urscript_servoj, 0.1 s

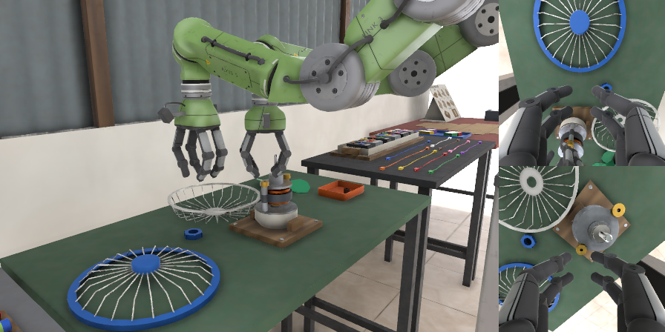R joints -40 -11 53 62 132 131 -51, 398 65 927, 0 0 -100, -73 -68 0, 27, tips 18 -22 146, 18 22 146, -18 22 146, -18 -22 147. L joints 5 -24 59 73 127 139 -58, 442 227 950, 1 0 -100, 100 -1 1, 28, tips 19 22 146, 18 -22 146, -18 -22 147, -18 22 147. Torso joints 821. Base. Camera -145 733 1143, 65 -73 -23, -75 -66 -1
servoj([-0.6920, -0.1949, 0.9246, 1.0847, 2.3116, 2.2821, -0.8827]) # right
rq_move(200) # right
set_thumb([0.018, -0.022, 0.146]) # right
set_index([0.018, 0.022, 0.146]) # right
set_middle([-0.018, 0.022, 0.146]) # right
set_ring([-0.018, -0.022, 0.147]) # right
servoj([0.0829, -0.4153, 1.0368, 1.2800, 2.2136, 2.4299, -1.0194]) # left
rq_move(198) # left
set_thumb([0.019, 0.022, 0.146]) # left
set_index([0.018, -0.022, 0.146]) # left
set_middle([-0.018, -0.022, 0.147]) # left
set_ring([-0.018, 0.022, 0.147]) # left
set_torso([0.821])
set_base([0.000, 0.000, 0.0000])

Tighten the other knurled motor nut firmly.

servoj([-0.6906, -0.1937, 0.9177, 1.0872, 2.3180, 2.2735, -0.8766]) # right
servoj([0.0827, -0.4149, 1.0347, 1.2803, 2.2139, 2.4280, -1.0171]) # left
rq_move(199) # left
set_thumb([0.019, 0.023, 0.147]) # left
set_index([0.018, -0.022, 0.147]) # left
set_middle([-0.018, -0.021, 0.146]) # left
set_base([0.000, 0.000, -0.0004])
